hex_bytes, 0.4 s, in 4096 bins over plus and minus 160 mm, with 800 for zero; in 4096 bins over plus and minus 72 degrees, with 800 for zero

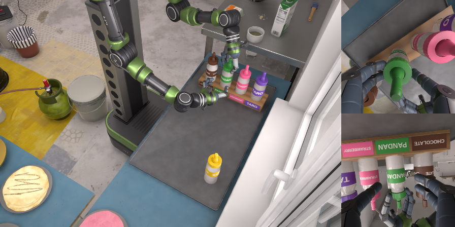R 226 1023 957, 53 21 82, -84 1 54, 64, tips 0 -41 146, 12 40 147, -12 40 147. L 277 967 1025, 0 100 0, 34 0 -94, 44, tips 0 31 145, 12 -30 147, -12 -30 146. Base. Camera 1137, -1 79 61, 100 1 0

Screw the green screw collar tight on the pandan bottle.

805B637D08C580882B7EB8008008008008008008008008007F97FC8238037FC7F195D8008A881180076581480077480F800800800
